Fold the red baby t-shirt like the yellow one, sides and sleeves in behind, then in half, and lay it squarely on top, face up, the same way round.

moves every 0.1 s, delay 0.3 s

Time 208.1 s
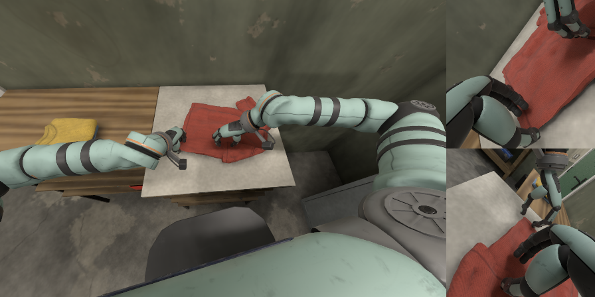C562 R507611313494600501400494507032t512517604i517561605m504562605e605562301 L469614313501600509482509402028t513481604i518440605m503441605e391569267 E486552

R499503500500499494500 L500502497502499500500
R499503500500500494500 L499503498
R499503500500500495500 L499502499501500499500
R500503499500500497500 L500502499
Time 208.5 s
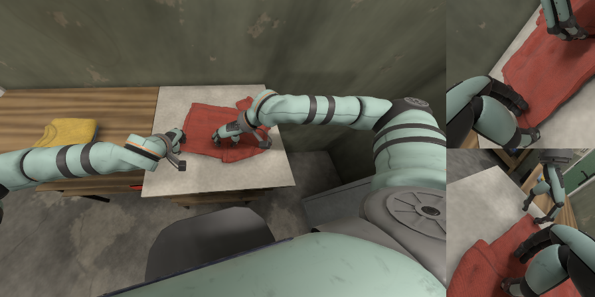C562 R507613314501600500400501507032t512517604i517561605m504562605e602562304 L469615312502599510483510402028t513481604i518440605m503441605e391571266 E486552

R500503499 L500502499
R500503499 L500501499
R500502499 L500501499
R500502499 L500501499
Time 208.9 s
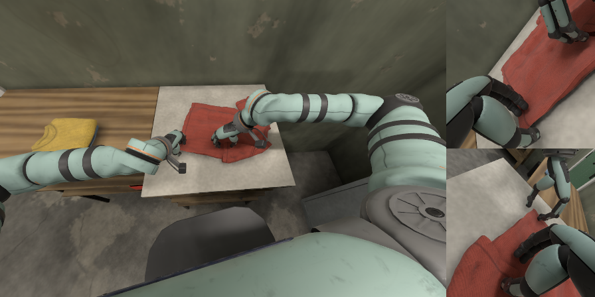C562 R507615314507600500400507507032t512517604i517561605m504562605e600563305 L468617312503599511483512402028t513481604i518440605m503441605e391572265 E486552

L500500498
R500500499
L500500499t500500501
hold
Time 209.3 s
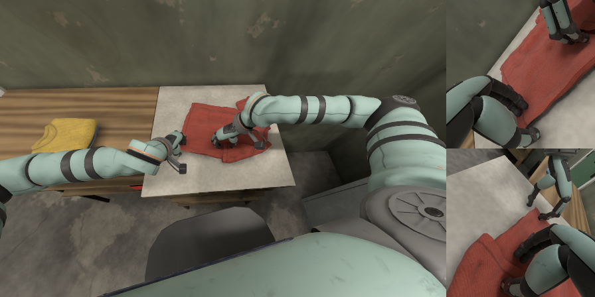C562 R507617314507600500400507507032t512517604i517561605m504562605e599563305 L468618312503599511483512402028t513481604i518440605m503441605e391573265 E486552

hold
Lt500501501
hold
hold
R500499500
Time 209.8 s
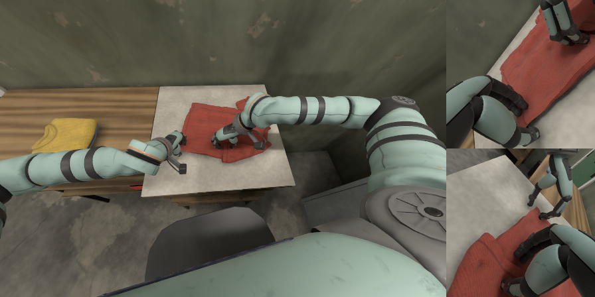C562 R507617314507600500400507507032t512517604i517561605m504562605e599564305 L468618312503599511483511402027t512480605i518440605m503441605e391573265 E486552

Lt500502500
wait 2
R501498499t500505500i500496500m500495500 L500501500t500494500i500505500m500505500
R502498499 L501500501500500501500
R503499499i500496500m500495500 L501500502499500501500i500505500m500505500
R503499499t500504500i500496500m500494500 L500500502t500494500i500506500m500506500e501496503
R503499499500500501500i500496500m500495500 L500500502t500494500i500505500m500505500
